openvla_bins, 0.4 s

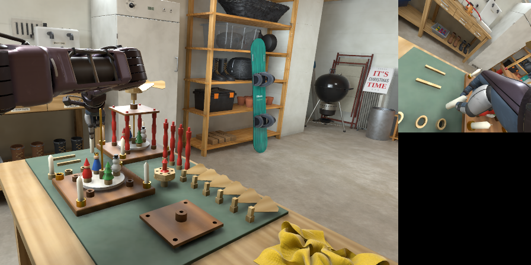R -369 7 1021, -5 97 25, -32 -25 91, 4, tips 13 26 104, 13 49 105, 6 37 55, -8 35 49, -18 33 45. Base. Camera 422, 6 -96 -26

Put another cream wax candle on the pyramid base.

185 137 107 131 78 113 0 128 128 128 128 128 128 128 128 128 128 128 128 128 128 128 128 128 128
